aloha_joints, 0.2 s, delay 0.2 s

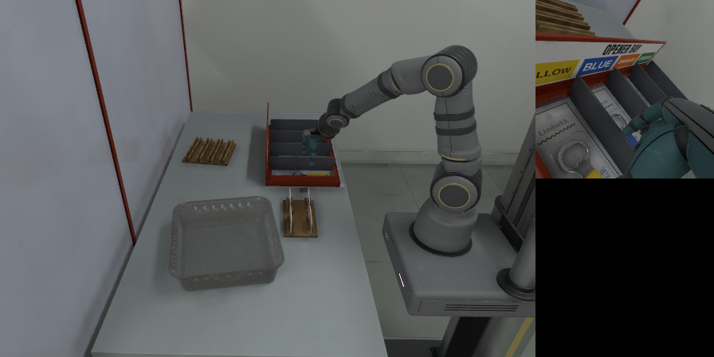R joints 25 10 -17 122 -37 18 67, 373 -307 81, 12 5 -99, 28 -96 -2, 40, tips 13 3 105, 13 75 105, 5 36 62. Torso joints 533. Base. Camera 485 791 731, 1 -83 -55, -100 -1 0
[0.438, 0.169, -0.296, 2.126, -0.640, 0.316, 1.177, 0.49, 0.013, 0.003, 0.105, 0.013, 0.075, 0.105, 0.005, 0.036, 0.062, 0.533, 0.000, 0.000, 0.000]

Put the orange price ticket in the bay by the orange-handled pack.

[0.452, 0.165, -0.285, 2.126, -0.614, 0.321, 1.148, 0.49, 0.013, 0.003, 0.105, 0.013, 0.075, 0.105, 0.005, 0.036, 0.062, 0.533, -0.033, -0.023, 0.000]
